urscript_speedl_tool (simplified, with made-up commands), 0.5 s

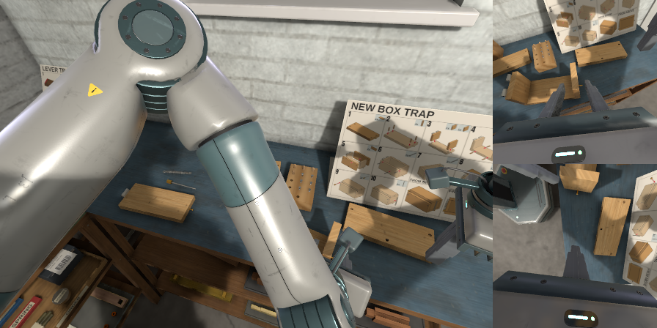R 346 473 211, 0 100 0, 49 0 87, 0. L 155 505 236, 35 71 61, 87 0 -49, 50. Base. Camera 636, -3 70 71, 100 4 0

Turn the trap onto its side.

right: speedl(in_tool([0.000, 0.000, 0.000, 0.00, 0.00, 0.00]), a=5)
right: rq_move(255)
left: speedl(in_tool([0.000, 0.001, 0.100, 0.00, 0.00, 0.00]), a=5)
left: rq_move(155)
set_base([0.000, 0.000, 0.000])
